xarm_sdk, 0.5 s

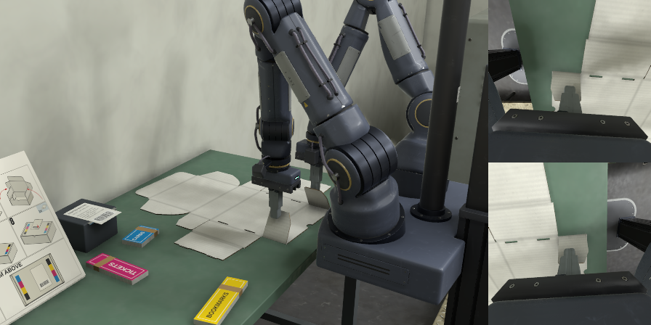R 323 -124 847, 0 3 -100, -100 0 0, 0. L 323 80 846, 0 -4 -100, 100 0 0, 0. Base. Camera -388 1267 1483, 53 -78 -34, -82 -57 1
right.set_servo_cartesian([322.9, -124.2, 847.4, 180.0, 2.0, -90.1])
right.set_gripper_position(0)
left.set_servo_cartesian([323.0, 80.1, 846.5, 179.9, 2.3, 90.2])
left.set_gripper_position(0)
base.move(0.0, 0.0, 0.0)

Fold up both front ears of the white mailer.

right.set_servo_cartesian([323.1, -92.7, 802.0, 180.0, 7.4, -90.1])
left.set_servo_cartesian([322.8, 48.9, 801.4, 179.9, 7.6, 90.2])
base.move(-0.1, -0.1, 0.0)
